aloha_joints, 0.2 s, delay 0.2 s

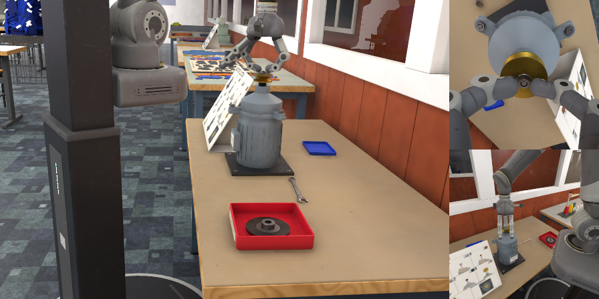R joints -16 9 -16 123 -11 56 -139, 479 5 313, 0 0 -100, -52 85 0, 12, tips 0 -19 158, 30 124 157, 0 17 160, -30 125 157. Torso joints 763. Base. Camera -400 -1036 488, 55 78 -31, 82 -57 4
[-0.277, 0.165, -0.282, 2.148, -0.199, 0.975, -2.424, 0.08, 0.000, -0.019, 0.158, 0.030, 0.124, 0.157, 0.000, 0.017, 0.160, -0.030, 0.125, 0.157, 0.763, 0.000, 0.000, 0.000]

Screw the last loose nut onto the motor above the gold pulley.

[-0.277, 0.165, -0.283, 2.148, -0.199, 0.975, -2.419, 0.01, 0.000, -0.014, 0.158, 0.030, 0.125, 0.158, 0.000, 0.011, 0.160, -0.030, 0.124, 0.157, 0.763, 0.000, 0.000, 0.000]
